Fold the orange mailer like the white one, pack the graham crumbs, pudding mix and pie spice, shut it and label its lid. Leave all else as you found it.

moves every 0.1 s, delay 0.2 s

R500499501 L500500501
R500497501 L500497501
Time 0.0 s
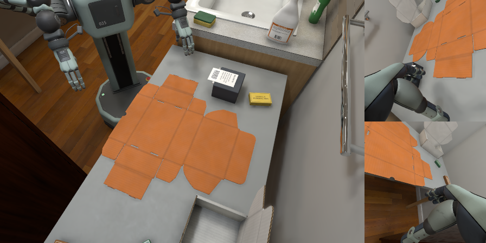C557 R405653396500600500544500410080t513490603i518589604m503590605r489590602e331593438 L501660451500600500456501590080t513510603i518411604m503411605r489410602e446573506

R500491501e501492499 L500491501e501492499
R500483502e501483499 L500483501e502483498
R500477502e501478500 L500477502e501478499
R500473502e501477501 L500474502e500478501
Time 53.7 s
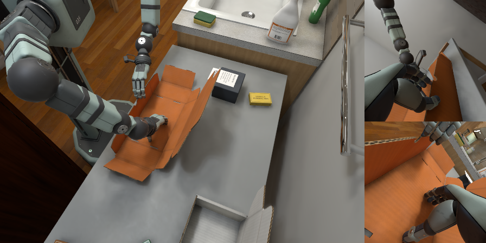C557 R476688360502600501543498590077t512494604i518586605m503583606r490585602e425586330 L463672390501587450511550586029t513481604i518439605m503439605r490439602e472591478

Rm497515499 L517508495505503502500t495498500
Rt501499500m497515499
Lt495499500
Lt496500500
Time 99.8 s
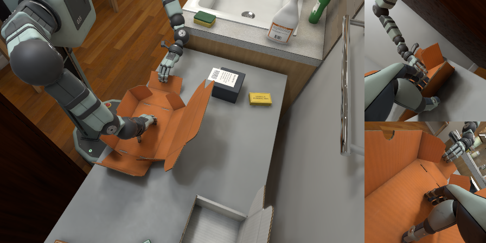C557 R465689360501600499538500593079t513493604i518585605m503585605r489585602e428578335 L480682424481588456536548580031t512483604i518439605m503439605r489438602e475607509

Lt500496500i500504500m500505500r500506500
Lt500496500i500504500m500505500r500506500
Lt500496500i500504500m500505500r500506500
Lt500496500i500504500m500505500r500506500
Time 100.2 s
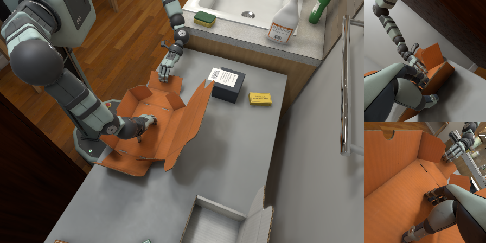C557 R465689360501600499538500593079t513493604i518585605m503585605r489585602e428578335 L480682424481588456536548580018t513476604i518445605m503447605r489447602e475607509

Lt500496500i500504500m500505500r500506500
Lt500496500i500504500m500505500r500506500
Rm500495503 Lt500495500i500504500m500506500r500506500
Lt500495500i500505500m500506500
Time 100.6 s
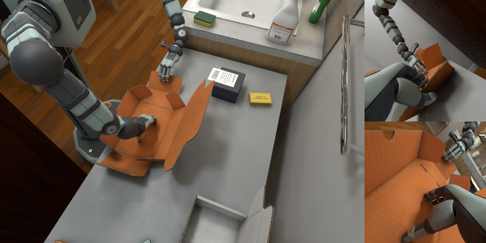C557 R465689360501600499538500593079t513493604i518585605m503585605r489585602e428578335 L480682424481588456536548580009t513472605i518449605m503452606r489453603e475607509

Lt500495500i500505500m500501499
Lt500500499i500505500
Lt500497499i500503500m500503499r501502499
Lt501486495i499506497m500507498r501504498
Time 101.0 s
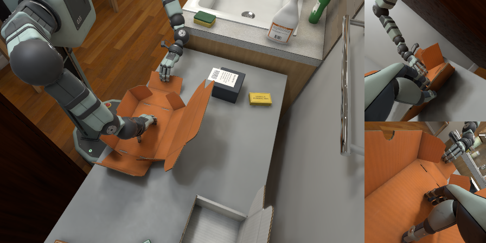C557 R465688360501600499538500593079t513493604i518585605m503585605r489585602e428578335 L480682424481588456536548580003t512469605i518454606m503454606r489457603e475607509

Lt503475490i499512494m501509497r501505498
Lt504469484i499516491m501511494r501505498
Lt504471485
L500501501501500500500i499516492r501506497
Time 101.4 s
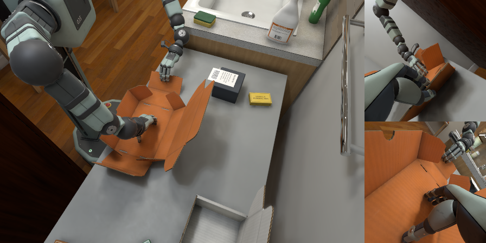C557 R465688360501600499538500593080t513493604i518585605m503586605r489585602e428578335 L480682423481588456536548580000t513467604i518455605m504455606r489458603e475607509

Rm501495503
L501501500
L500500500502500500500
L500499499503500499500
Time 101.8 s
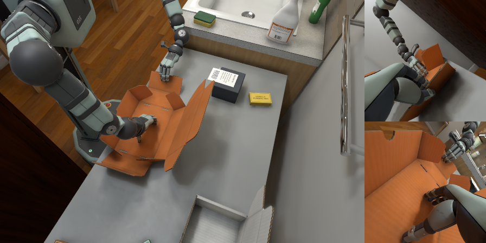C557 R465688360501600499538500593080t513493604i518585605m503586605r489585602e428578335 L480682423480587456536549579000t512466604i516455605m502456606r489458603e475607509

L500499499504499499500
L500499499503499499500
L500499498503500499500
L499493496504500499500
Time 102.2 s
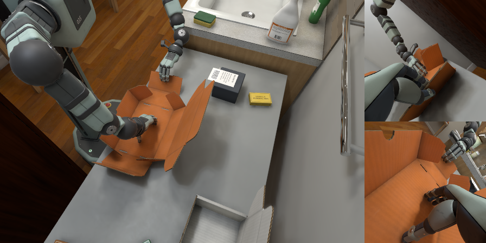C557 R465688360501600499538500593080t513493604i518585605m504586605r489585602e428578335 L480681423482589459537545581000t512466604i516455605m502456606r489458602e475604508

Rm500495502 L498484493505499498500e500481497
L497477490506499497500e501477496
L496476488506500497500
L496477485506500497500
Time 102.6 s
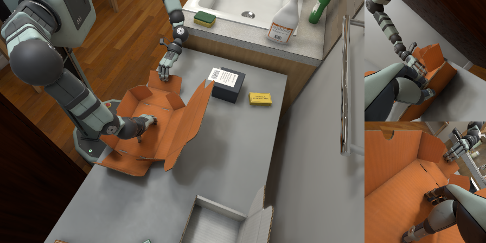C557 R465688360501600500538500593079t513493604i518585605m504585605r489585602e428578335 L479677421484592464538539584000t513466604i516456605m502457605r489458602e475597506

L495478483506500497500
L495480482505500498500t503473486
L494481481505499498500
L494483479506499497500
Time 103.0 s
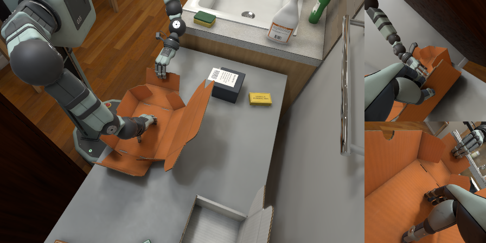C557 R465688360501600499538500593079t513493604i518585605m503585605r489585602e428578335 L477667413488596474540529587000t513465604i516455605m502457606r489458603e474587500

L493485477506500497500
L493488476505500498500
Rm500496503 L493490476505500498500
L493492475505499497500
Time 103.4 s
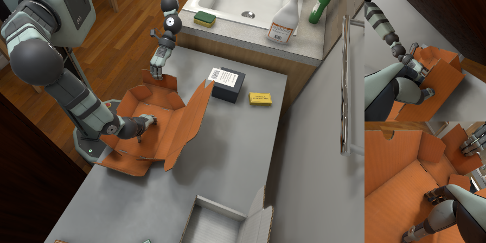C557 R465688360501600499538500593079t513493604i518585605m503585605r489585602e428578335 L474661404492598482541519589000t513465604i516455605m502456606r489457603e472580490

L492495475505499497500t502475487m502511494r502508496
L494497480504500498500
L498500491
L500501498
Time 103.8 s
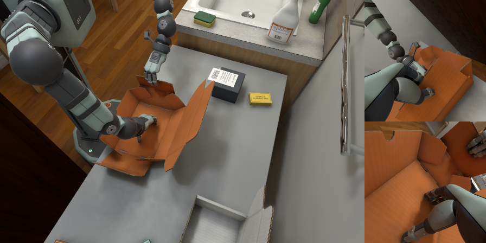C557 R465688360501600499538500593080t513493604i518585605m503586605r489585602e428578335 L471658395495599490541511590000t513465604i516455605m502456606r489457603e469577479

Rm501495502
hold
L502503506t501487494i500509496m501506497r501504498
L506506516t500501500i500501500m500501500r500501500
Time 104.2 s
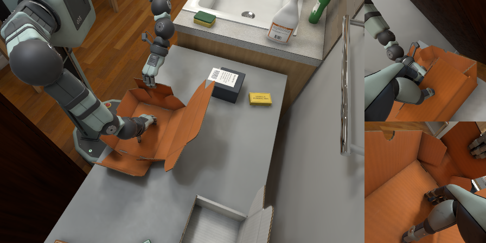C557 R465688360501600499538500593079t513493604i518585605m503585605r489585602e428578335 L471658394495599491541510590000t513465604i516455605m502456606r489457603e469577478

L508508524i500499500m500499500r500499500
L509508527
L508509525t499500500i500499500m500499500r500499499
L507510522t500501500m500499500r500499500
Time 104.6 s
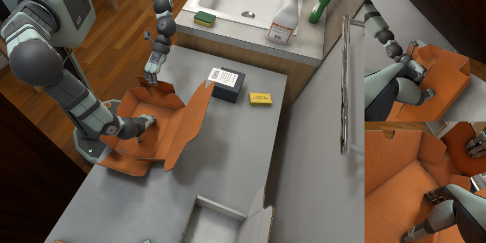C557 R465689360501600499538500593080t513493604i518585605m504586605r489585602e428578335 L473660401496599491541510591000t513467604i516453605m502455607r489456604e470576485

L506506519t500505500i500495500m500494500r500495500
L504495516499500500500t500510500i500492500m500490499r501491500e501498517
L504482513t500512500i501489500m501490499r500488499
L503470511498500501500t500512500i501488500m501489499r500486499
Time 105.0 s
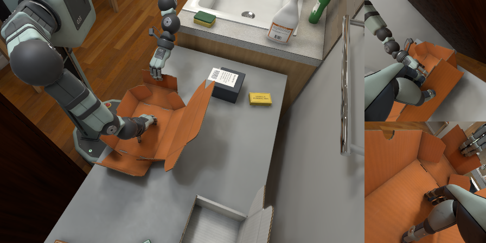C557 R465689360501600499538500593080t513493604i518585605m504586605r489585602e428578335 L476662410496599490541511591006t513470604i516450605m502451606r489453603e471576492

Rm500495503 L502472507t500512501i501488500m501489500r500491499
L500487503499500501500t500512501i500489500m501488500r500488500
Lt500512500i500489500m500488500r500489500
Lt500511500i500489500m500489500r500487500
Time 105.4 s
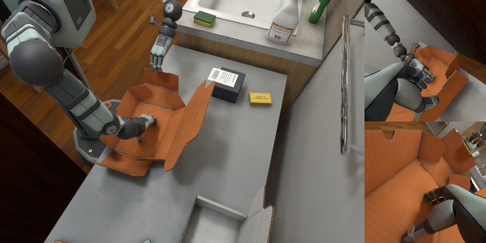C557 R465688360501600499538500593080t513493604i518585605m503586605r489585602e428578335 L477652414495599487541514590039t513486605i517434605m503436606r489437602e469571497

Lt500508500m500492500r500491500
hold
Li500499500
hold
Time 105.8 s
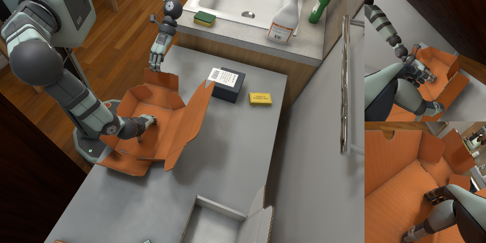C557 R465688360501600499538500593080t513493604i518585605m503586605r489585602e428578335 L477652414494599487541514590060t513497605i518424606m503425606r489424602e469571497

R496511497m500494502e509503504 L500501500e502500499
Re511503503 Le503499498
Re512503503 Le504497497
R495511497e512502503 Le504496496
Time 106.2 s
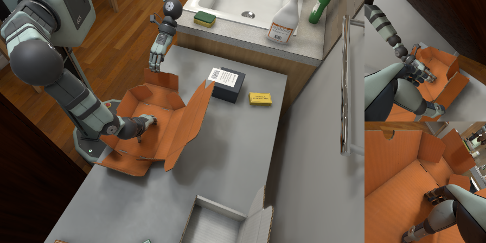C557 R465689360501600499538500593079t513493604i518585605m503585605r489585602e429578335 L477652414494599487541514590062t513498605i518423606m503424606r489424602e470570497

Rm500495503e513502504 Le504495496
Re513502504 Le504494495
Re513503504 Le504494495
Re512503504 Le504495495
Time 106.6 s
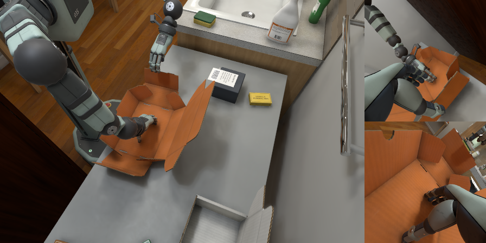C557 R465689360501600499538500593079t513493604i518585605m503585605r489585602e431577335 L477652414494599487541514590062t513498605i518423606m503424606r489424602e471568496

Re511503505 Le504495495
Re511503505 Le504495495
Re510503506 Le503496496
R495510497e509503506 Le502496496
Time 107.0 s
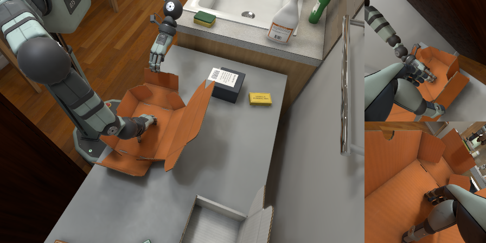C557 R465689360501600500538500593079t513493604i518585605m503585605r489585602e433576335 L477652414494599487541514590062t513498605i518423606m503424606r489424602e473565494

Re508503506 Le502497497
L500499500
hold
hold
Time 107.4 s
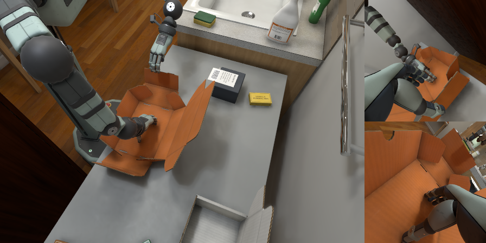C557 R465689360501600500538500592079t513493604i518585605m503585605r489585602e434576335 L477652414494599487541514590062t513498605i518423606m503424606r489424602e474563492

hold
hold
L498499499499499500500t500502500i500499500
L486499492495496499500t500498500i500503500m500504500r500503500
L472500485491492498500t500494500i500507500m500507500r500507500
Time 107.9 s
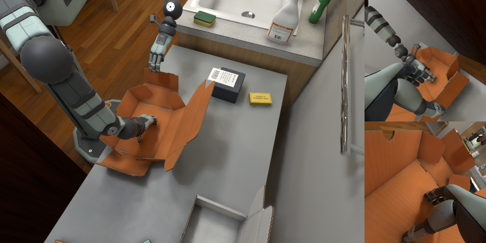C557 R465689360501600500538500592079t513493604i518585605m503585605r489585602e434576335 L477652414495599487541514590062t513498605i518423606m503424606r489424602e474563493

L464502481488489497500t500490500i500510500m500510500r500510500
L462504479487488497500t500490500i500510500m500511500r500511500
L462504479487488497500t500491500i500509500m500505500r500505500
L461505479487488497500t500492500i500505500m500505500r500505500
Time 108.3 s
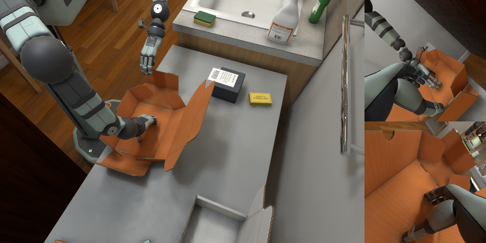C557 R465689360501600500538500592079t513493604i518585605m503585605r489585602e434576335 L463653405502595470527528592044t513490605i517433606m503434606r489433602e475568494

L461506478487488497500t500497500i500504500
L462506478487489497500t500500499i500501500m500501500e497551488
L463506479487489496500t500495499i500504499m500502499e491559485
L465508480487488496500t500498500i500501500m500501500
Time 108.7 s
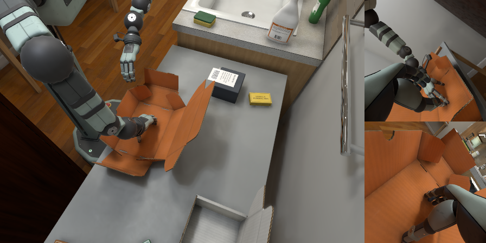C557 R465689360501600500538500592079t513493604i518585605m503585605r489585602e434576335 L446655395512587453513546588033t513484605i517439606m503438606r489438602e475585490

L470517484490490498500
L479526489493493498500i500499500
L489536494i500499500
L499542498
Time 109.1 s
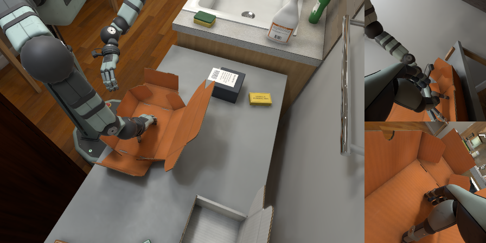C557 R465689360501600500538500592079t513493604i518585605m503586605r489585602e434576335 L433662387523579443503558581030t513482605i517440605m503439606r489438602e466611481

Rm501495503 L509534498
L516519496500501502500e499503503
L518504495502503504500e507491504
L518494495503503504500
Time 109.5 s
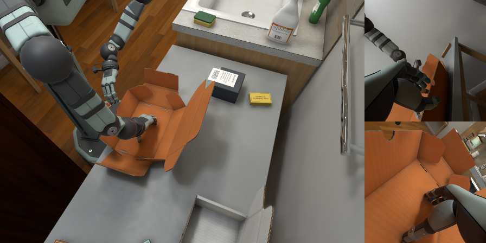C557 R465688360501600500538500592079t513493604i518585605m503585605r489585602e434576335 L436676385523578442502559581030t513482605i517439605m503439606r489438602e461618480

L518492495503504504500
L517492495503504505500
L518493494503504505500
L517495495502504504500
